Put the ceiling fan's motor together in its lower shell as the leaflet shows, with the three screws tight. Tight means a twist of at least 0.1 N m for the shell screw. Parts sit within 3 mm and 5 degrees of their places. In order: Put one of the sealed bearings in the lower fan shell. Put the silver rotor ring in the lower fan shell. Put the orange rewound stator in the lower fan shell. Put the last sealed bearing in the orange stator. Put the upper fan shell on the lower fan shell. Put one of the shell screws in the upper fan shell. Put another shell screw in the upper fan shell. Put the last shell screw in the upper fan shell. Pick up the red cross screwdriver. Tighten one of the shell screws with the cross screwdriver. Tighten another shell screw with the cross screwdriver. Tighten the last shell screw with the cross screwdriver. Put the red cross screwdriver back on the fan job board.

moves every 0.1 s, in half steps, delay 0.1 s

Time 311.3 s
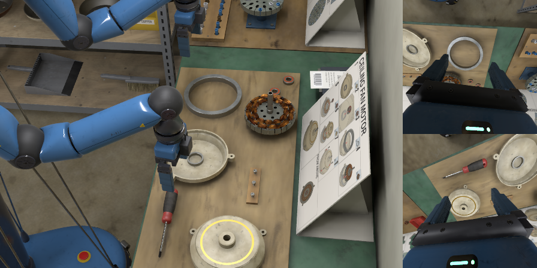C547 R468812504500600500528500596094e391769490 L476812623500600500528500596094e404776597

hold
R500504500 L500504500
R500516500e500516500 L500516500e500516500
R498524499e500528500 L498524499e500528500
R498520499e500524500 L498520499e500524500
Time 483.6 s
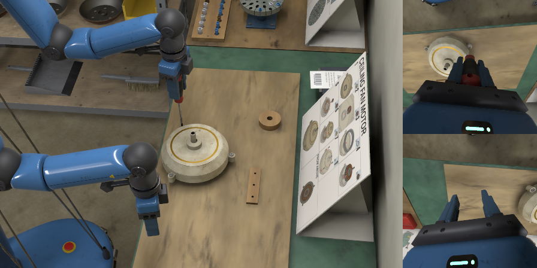C547 R454831481500600500489500599052e375783487 L468816577500600500518500598033e392778590

L500500500500386500500
L498500499500386500500
L498498499498386499500
L500498500498386499500
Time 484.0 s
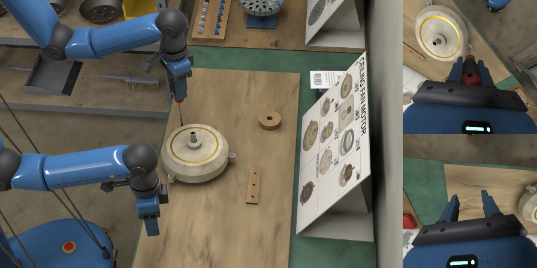C547 R454831481500600500489500599052e375783487 L468816577499600499436500576033e392778591

L500498500500386500500
L500500500500386500500
L500500500500390500500
L500506500500412500500
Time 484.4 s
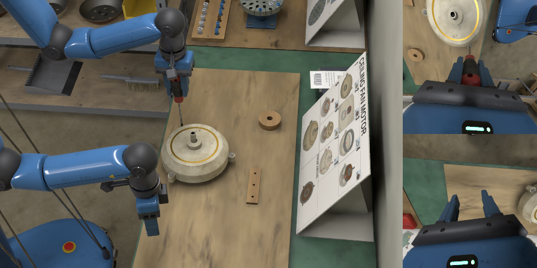C547 R454831481500600500489500599052e375783487 L468816577500600499400500499033e392778591

L500510500500448500500
L500508500500518500500
L500508500500582500500
L500508500500610500500
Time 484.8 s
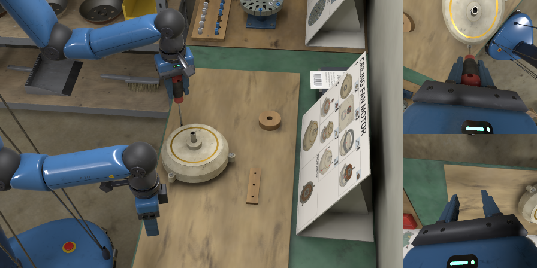C547 R453831481500600500489500599052e375783487 L468817577500600499401500486033e392778591

L500508500500616500500
L500508500500616500500
L500508500500616500500
L499508502500618500500
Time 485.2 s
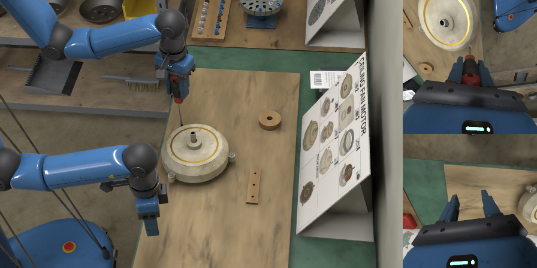C547 R453831481500600500489500599052e375783487 L468817577499600500425500567033e392778591

L499508502498618499500
L500508500500616500500
L500508500501616498500
L500508500500616500500
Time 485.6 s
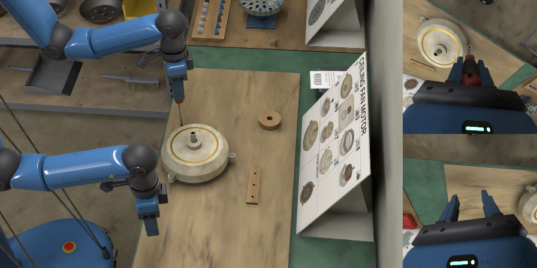C547 R453831481500600500489500599052e375783487 L468817577499600500504500600033e392778590

L500508500500616500500
L500508500500618500500
L500508500498618499500
L500508500498616499500
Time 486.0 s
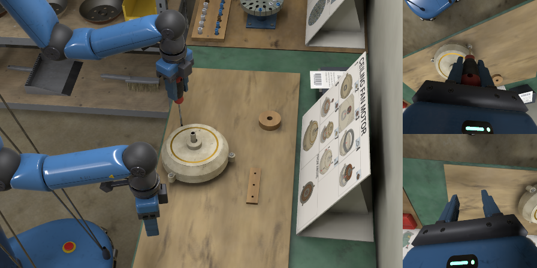C547 R453831481500600500489500599052e375783487 L468817577499600501580500561033e392778590

L500508500501616498500
L500508500501618498500
L500508500500618500500
L500508500500616500500
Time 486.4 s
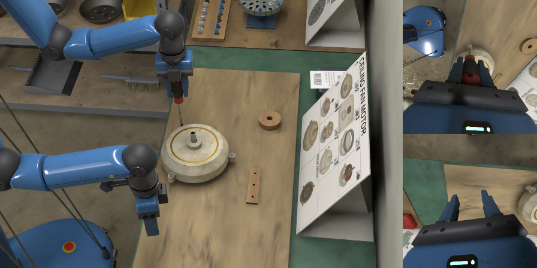C547 R453831481500600500489500599052e375783487 L468817577501600501597500477033e392778590

L500508500500616500500
L499508502498616499500
L499508502498610499500
L500508500500568500500
